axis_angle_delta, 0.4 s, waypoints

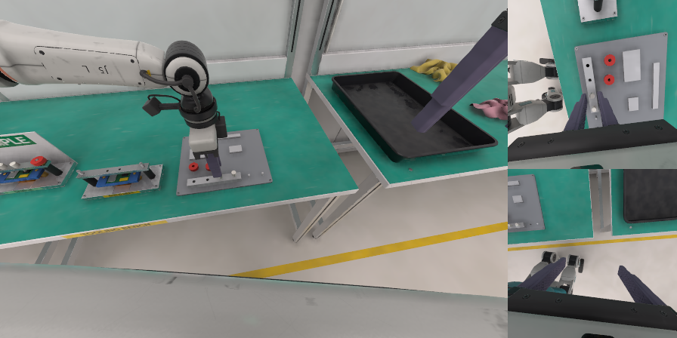R 360 -300 285, 0 0 -100, 0 -100 0, 128. L 416 125 64, 0 0 -100, 97 22 0, 26. Base. Camera 143 4 444, 59 4 -81, 6 -100 0

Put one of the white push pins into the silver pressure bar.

right position: 0.0 0.0 0.0
left position: 0.0 -0.4 -1.2; rotation: 0.00 0.00 -1.00 0.5
base: 0.0 0.0 0.0
